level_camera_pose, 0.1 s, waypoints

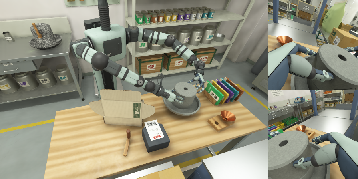R 267 601 586, 68 54 50, 57 5 -82, 72, tips 25 3 106, 20 84 106, 5 90 105, -9 34 55. L 397 604 670, -77 39 -50, -56 -4 83, 67, tips 23 0 106, 19 -71 108, 5 -89 105, -8 -34 55. Base. Camera 747, 0 68 73, 100 0 0
R567650397568554550557505418072t500500500i500500500m500500500r500500500 L599651417423539450444496583067t500500500i500500500m500500500r500500500 B500500500

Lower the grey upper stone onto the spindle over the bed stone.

R567650397568553550557504418081t489489498i500505498 L599651417423540450444496583074t493503499i500488497
